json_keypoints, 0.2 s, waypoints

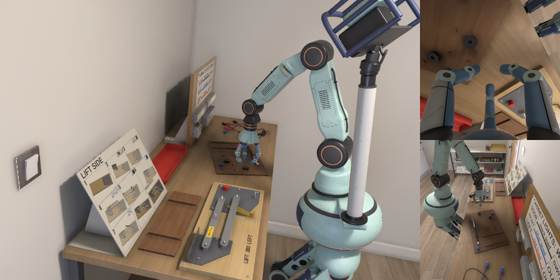R 320 -124 92, -1 1 -100, -29 96 1, 41, tips 0 -29 147, 25 14 146, -25 14 146. Base. Camera 247 1396 784, 15 -91 -38, -98 -20 9
{"arm": {"points": [321.1, -124.9, 211.5, 329.0, -153.0, 91.1, 311.2, -94.2, 91.9], "thumb": [0.0, -28.9, 146.6], "index": [24.9, 14.4, 146.3], "middle": [-24.7, 14.3, 146.3]}, "base": [0.0, 0.0, 0.000]}

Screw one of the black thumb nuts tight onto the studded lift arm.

{"arm": {"points": [320.1, -168.7, 197.5, 334.3, -195.6, 77.4, 304.4, -141.4, 77.7], "thumb": [0.0, -29.1, 146.7], "index": [25.2, 14.6, 146.2], "middle": [-25.1, 14.4, 146.4]}, "base": [-0.1, 0.0, 0.000]}
